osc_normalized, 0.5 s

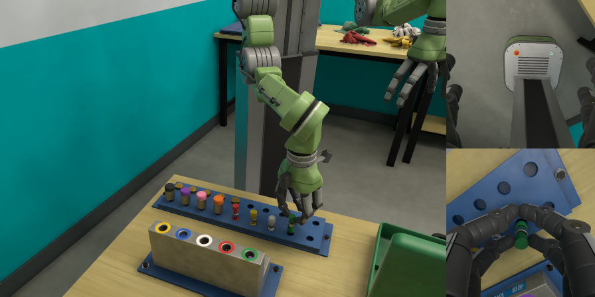R 432 -253 73, -2 9 -100, 97 23 0, 0, tips 18 -8 146, 18 5 146, -18 14 146, -18 -14 146. L 375 103 283, 0 0 -100, 0 -100 0, 126, tips 18 74 147, 18 -74 147, -18 -74 147, -18 74 147. Base. Camera 904 -634 595, -79 33 -51, 39 92 -1

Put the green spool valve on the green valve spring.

[0.193, -0.323, 0.425, 0.000, 0.000, 0.000, 1.00, 0.000, 0.000, 0.000, 0.000, 0.000, 0.000, 0.000, 0.000, 0.000, 0.000, 0.000, 0.000, -0.002, 0.002, 0.000, 0.000, 0.000, 0.000, -1.00, 0.000, 0.000, 0.000, 0.000, 0.000, 0.000, 0.000, 0.000, 0.000, 0.000, 0.000, 0.000, 0.000, 0.000, 0.000]
